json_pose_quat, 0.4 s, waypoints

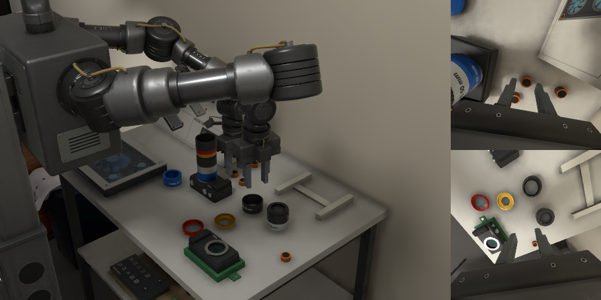R 416 -315 163, 0 0 -100, 99 -15 0, 38. L 532 -63 32, 0 0 -100, 98 19 0, 38. Base. Camera -313 -1232 929, 49 71 -50, 81 -58 -3
{"right": {"position": [0.416, -0.315, 0.163], "rotation": [0.001, -0.760, -0.650, -0.001], "gripper": 0.038}, "left": {"position": [0.532, -0.063, 0.032], "rotation": [0.001, 0.637, 0.771, -0.001], "gripper": 0.038}, "base": [0.000, 0.000, 0.000]}

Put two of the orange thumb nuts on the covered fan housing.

{"right": {"position": [0.415, -0.315, 0.163]}, "left": {"position": [0.532, -0.063, 0.017], "rotation": [0.002, 0.637, 0.771, 0.000]}}
